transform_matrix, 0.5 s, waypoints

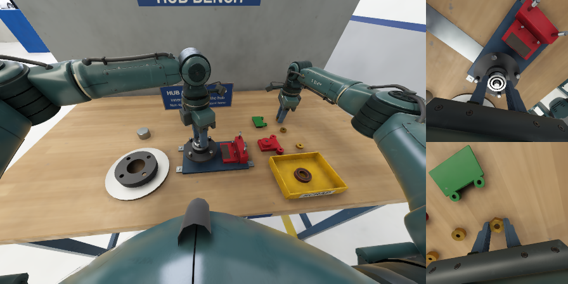R 619 -364 14, 0 0 -100, 97 -23 0, 26. L 430 5 98, -1 0 -100, -91 -42 0, 35. Base. Head -5 46. Camera 109 -7 412, 69 -6 -72, -9 -100 0
right matrix: 0.228 0.974 0.004 0.619 0.974 -0.228 -0.004 -0.364 -0.003 0.005 -1.000 0.014; gripper: 0.026
left matrix: 0.425 -0.905 -0.006 0.430 -0.905 -0.425 0.002 0.005 -0.004 0.004 -1.000 0.098; gripper: 0.035
base: 0.000 0.000 0.000
head: -0.089 0.803

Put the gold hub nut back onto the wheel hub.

right matrix: 0.227 0.974 0.007 0.618 0.974 -0.227 -0.005 -0.364 -0.003 0.008 -1.000 0.013; gripper: 0.015
left matrix: 0.196 -0.981 -0.002 0.430 -0.981 -0.196 0.004 0.005 -0.004 0.001 -1.000 0.082; gripper: 0.024
